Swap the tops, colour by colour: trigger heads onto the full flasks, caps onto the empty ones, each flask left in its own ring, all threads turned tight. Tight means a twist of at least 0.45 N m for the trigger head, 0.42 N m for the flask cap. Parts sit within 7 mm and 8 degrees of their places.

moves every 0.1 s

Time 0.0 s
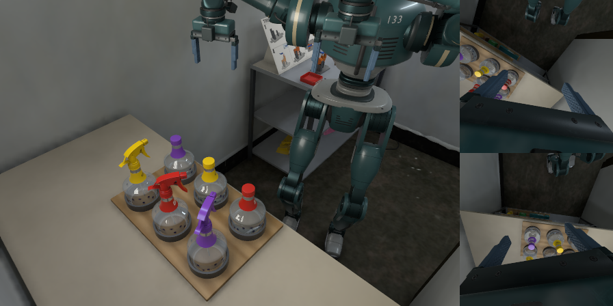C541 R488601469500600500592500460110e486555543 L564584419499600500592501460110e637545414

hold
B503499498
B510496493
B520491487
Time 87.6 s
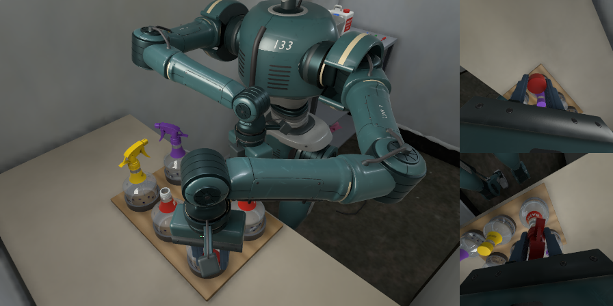C541 R509640384501600495554496416032e451572432 L490627322500600500401500515032e561586340

R499521501492500499500
R499515501492498499500
R500511500495487500500
R501509499498473503500
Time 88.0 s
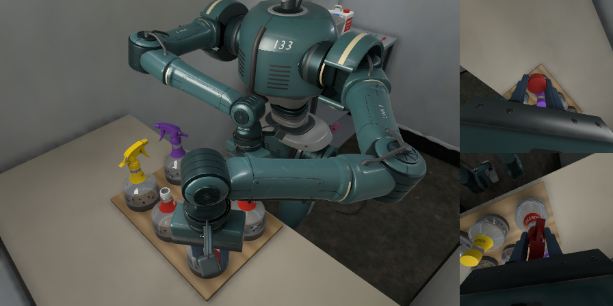C541 R509646385503599487560488421032e447575433 L490627322500600500401500515032e561586340

R500506498499458506500
R501504497500448508500
R502502497501444508500
R502501497503443507500
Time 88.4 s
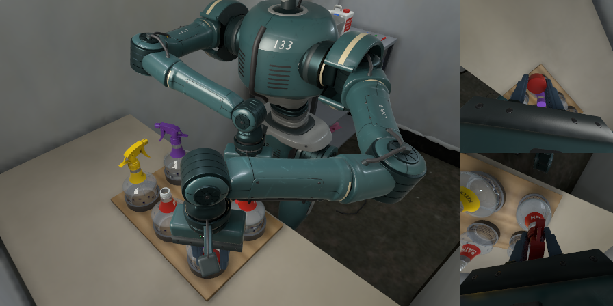C541 R510648384502599489600497491032e449576432 L490627322500600500401500515032e561586340

R502501498507446506500
R502503499511453505500
R502505501508464503500
R501506502503477501500
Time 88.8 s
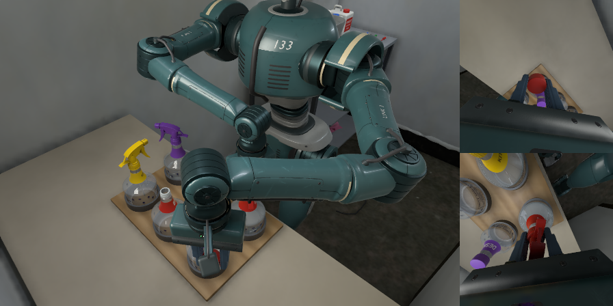C541 R510649384500600500588500547032e453577430 L490627322500600500401500515032e561586340

R500506502
R500507501500499500500
hold
hold
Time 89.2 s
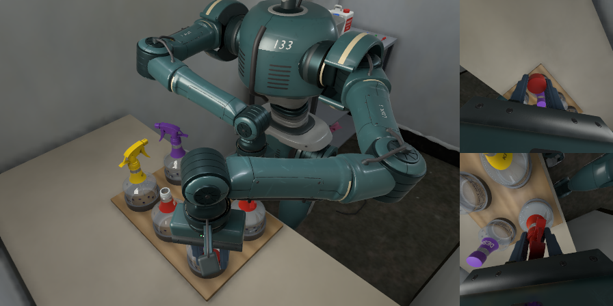C541 R510649384500600499585500553032e453578430 L490627322500600500401500515032e561586340

R500506501500524500500
R500506501500548500500
R500505501500557500500
R501505501500558500500
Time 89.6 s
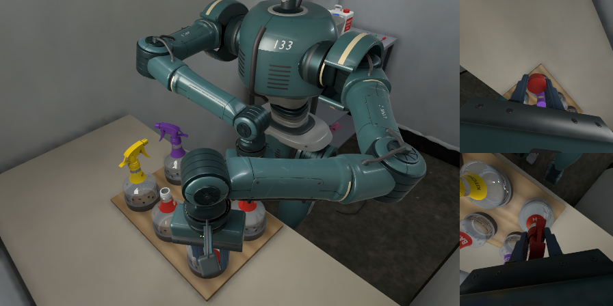C541 R510649384500600499600500491032e453577430 L490627322500600500401500515032e562586340

R501505501500558500500e503495499
R501505501500558499500
R502505501500558499500
R502505501499558499500
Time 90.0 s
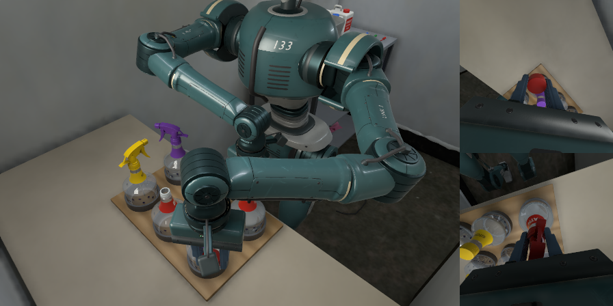C541 R509649384499600500559500419032e454575430 L490627322500600500401500515032e561586340

R503505501499558499500
R503505501499558498500
R503505500499558498500
R503505500499558498500
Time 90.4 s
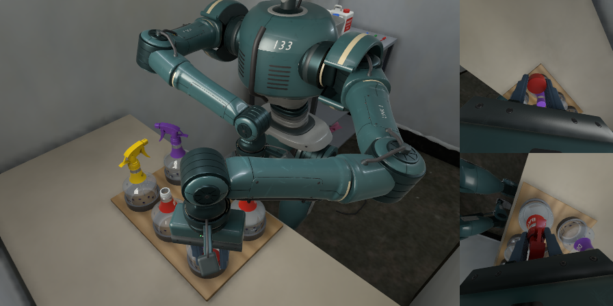C541 R509649385499600501479500402032e454573430 L490627322500600500401500515032e561586340

R503505500498558499500e502494500
R503505499498558499500e502494500
R503505499498558499500e502495500
R502505499498558499500e502495500
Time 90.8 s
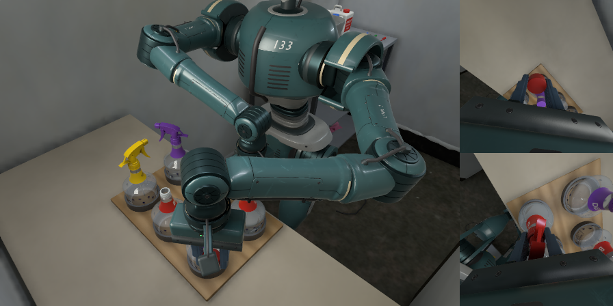C541 R510650385499600501413500451032e456570429 L490627322500600500401500515032e561586340

R502505499497558499500e502494500
R502505499497558499500e502494500
R502505498498558500500e505493499
R501505499499558500500
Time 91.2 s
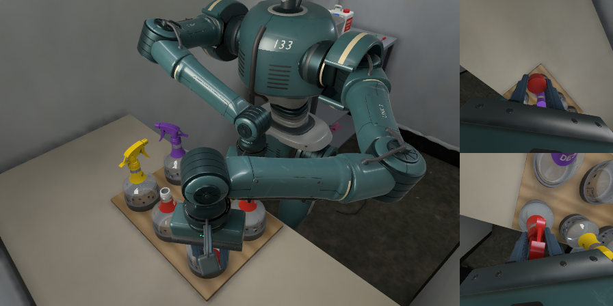C541 R510650385500600501406499533032e457567429 L490627322500600500401500515032e561586340

R501505499498558500500
R501505499498558500500
R501505499499558500500
R501505499499558500500
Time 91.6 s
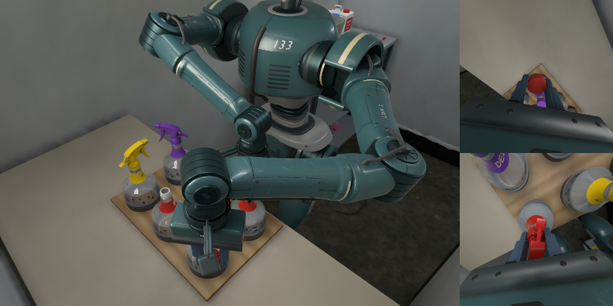C541 R510650384500600501462499592032e459563429 L490627322500600500401500515032e561586340

R501505499499558500500
R501505500499555500500
R501504500499537500500
R501504500499517500520
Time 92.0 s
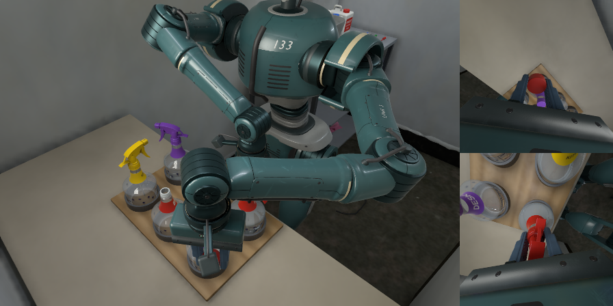C541 R510650384500600500524500597032e461560429 L490627322500600500401500515032e561586340

R501504500500506500500
hold
hold
hold
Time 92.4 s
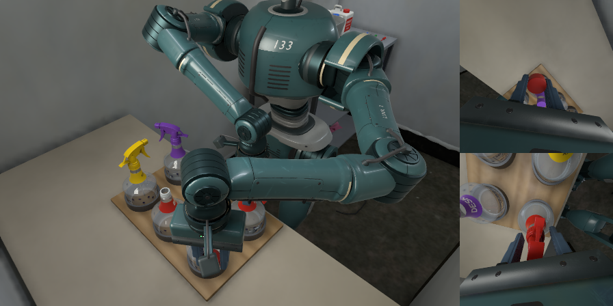C541 R510651384500600501527499596052e462560429 L490627322500600500401500515032e562586340

hold
R499496500
R500477500
R500456500500496500500
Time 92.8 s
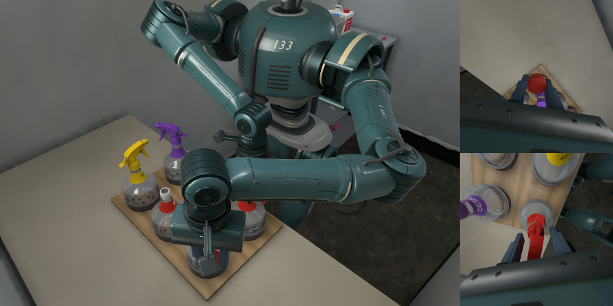C541 R510647384500600500527500596052e461558430 L490627322500600500401500515032e561586340

R501449501500476500500
R500454501500455500500
R500472501501445500500
R500491500501443500500
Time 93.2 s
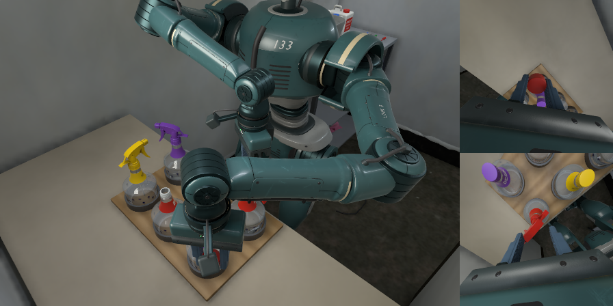C541 R510628385500600500463500593052e458553434 L490627322500600500401500515032e561586340

R500500500501442500500
R500501500501442500500
R500501500501443501500
R500501499500443501500
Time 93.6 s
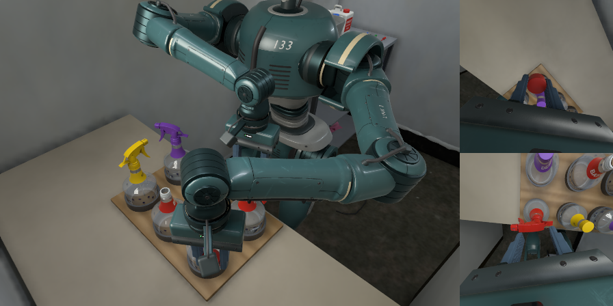C541 R510628384500600500409500542052e455558433 L490627322500600500401500515032e561586340

R500500500500442500500
R500500500501442500500
R500501500501443500500
R500503500501443500500
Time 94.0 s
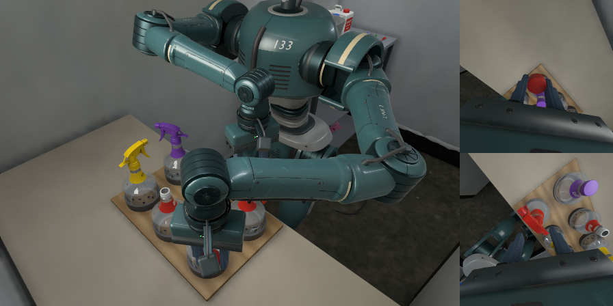C541 R510629384500600500414500450052e453563432 L490627322500600500401500515032e561586340

R499519500501443500500
R500537500501446500500
R500547500500466500500
R500545499500488500500
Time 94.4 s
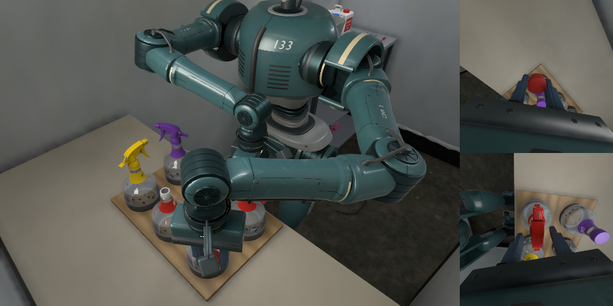C541 R510644384500600500459500409052e452573431 L490627322500600500401500515032e561586340

R500532500500498500500
R500517500499500500460
R500507500499500500460
R500502500500500500460
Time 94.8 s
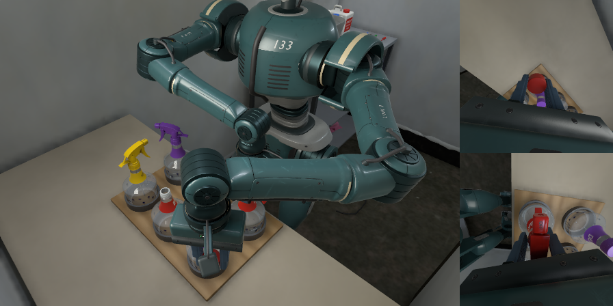C541 R510651384500600500460500408033e453578430 L490627322500600500401500515032e561586340

R500500500500500500462
hold
hold
R500500500500502500500
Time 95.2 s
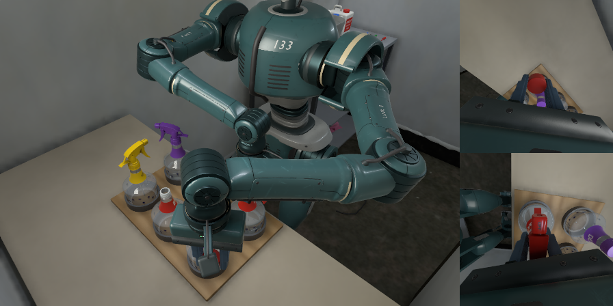C541 R510651384500600500460500408031e453578430 L490627322500600500401500515032e561586340

R500502500500509500500
R500503500500518500500
R500504500500534500500e501497500
R501504500499548500500
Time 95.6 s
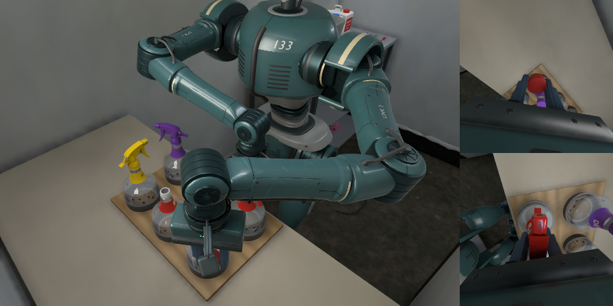C541 R510651384500600500429500430031e453577430 L490627322500600500401500515032e561586340

R501506501499555500500
R501509501499557500500
R501511501499557499500
R501513501499557500500
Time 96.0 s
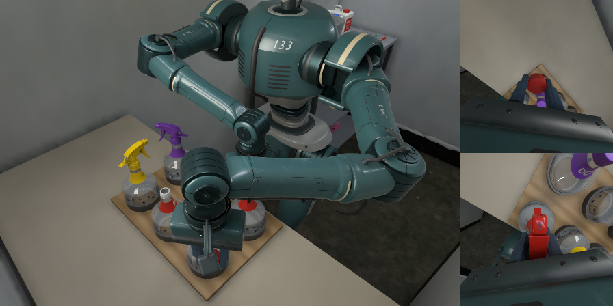C541 R509652384500600500400500506031e454576429 L490627322500600500401500515032e561586340

R502515501499557500500
R502516501498556500500
R502516501498550500500
R503516501499544500500
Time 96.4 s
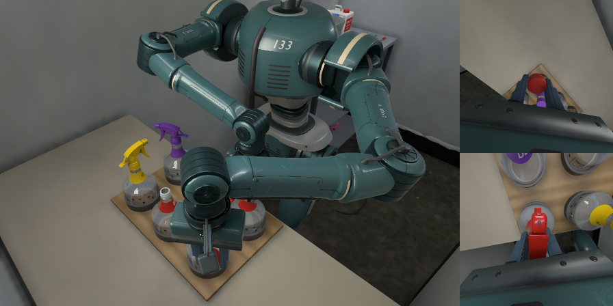C541 R509652384500600500433500574031e454575429 L490627322500600500401500515032e561586340

R503516501500537500500
R504516501499532499500
R504516501499530499500
R504516500499528499500
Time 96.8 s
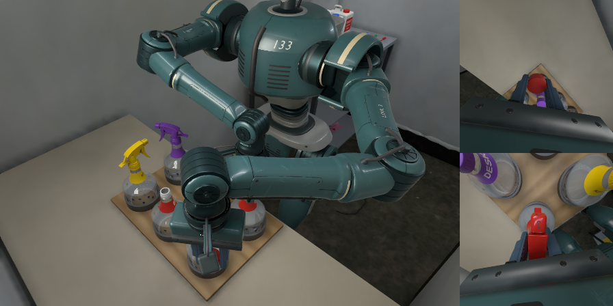C541 R509652384499600500468500595031e454574429 L490627323500600500401500515032e561586340

R504516500500521499500e505501497
R502516498499515500500e503503498
R501516497499512500500e502506498
R500501498501498500500
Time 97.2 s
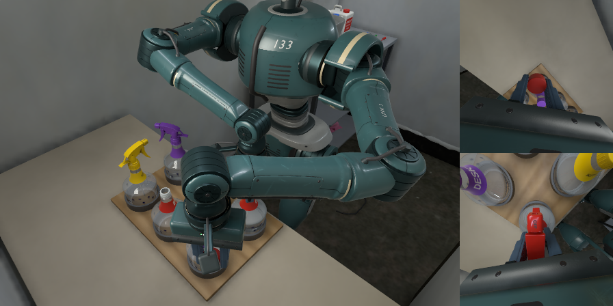C541 R510652385500600500489500599032e455572429 L490626323500600500401500515032e562586340

hold
hold
hold
hold
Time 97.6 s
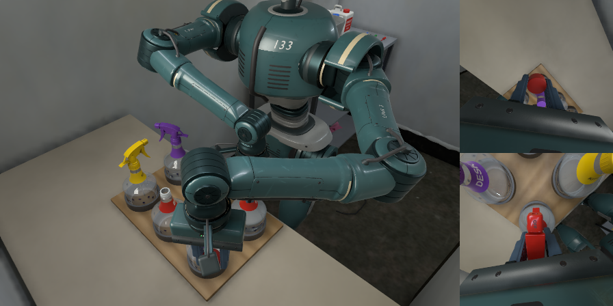C541 R510652385499600501484499599031e455572429 L490626322500600500401500515032e562586340

R501501499499500499519
R502499499498500499528
R501487499499500499500
R499471500
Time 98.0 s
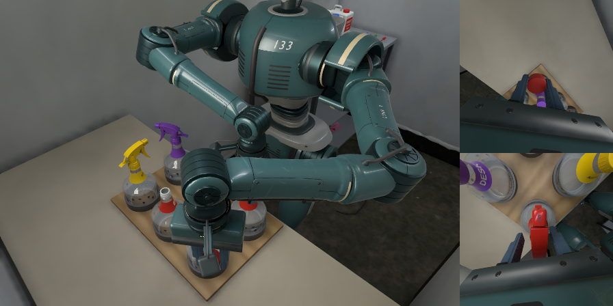C541 R510648384500600500484500599056e455571430 L490627322500600500401500515032e562586340

R499455500
R498446502
R487449508500498500500
R473459515500496500500 L499500502500501500500
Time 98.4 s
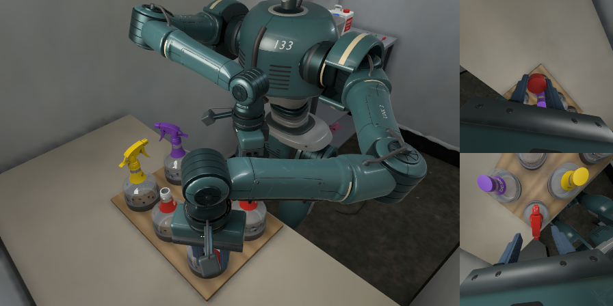C541 R506627387500600499482501598059e451561434 L491627322499600500401499515032e561586340

R459476522500495500500 L494501511500504500500
R450492526501494500500 L488501522500508499500
R446501528501494500500 L482501533500511499500
R446504528501494500500 L478502541500513500500
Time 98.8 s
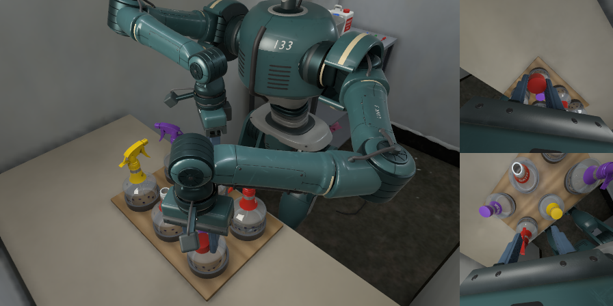C541 R485623398501600499474501597059e435558450 L484627333500600500404500528032e558586340

R447504528500494500500 L475503547500513500500
R447504528500494500500 L473502550500513500500
R447504528501495500500 L472502552500513500500
R447504528501495501500 L473502552500513500500
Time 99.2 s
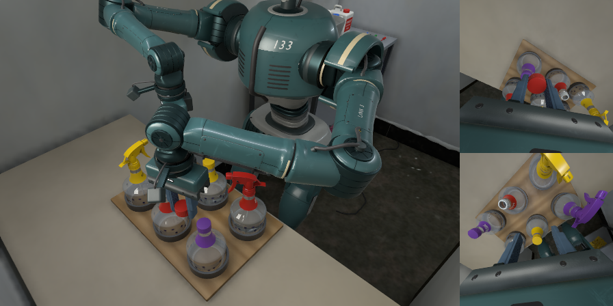C541 R465624408501600499467501594059e422562470 L474628352500600500410501544032e546587343

R447503528501494501500e484507548 L473502551500513500500
R447503528501494500500e488507548 L473502550501513501500
R447503528500494500500e491509547 L474502547501513501500
R448504528500494501500e494510544 L478502542500513500500
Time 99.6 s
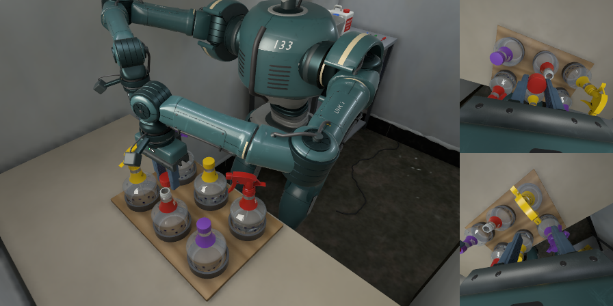C541 R439626422501600499457501590059e416565491 L461629376500600500422500563032e532588350

R452504526501494501500e497510538 L483501532500512500500
R457503523501495500500e500507530 L488501522500510500500
R467502517500495500500e501505522 L494501511
R476501512500496500500 L498500504
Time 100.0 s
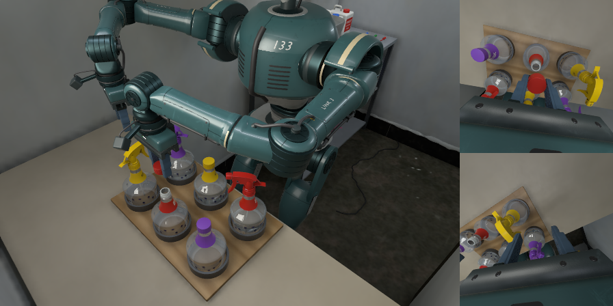C541 R422627431501600499450501587059e416569505 L457629384500600500430501571032e524587356

R488500507
R496500502
R500500500500499501500
hold
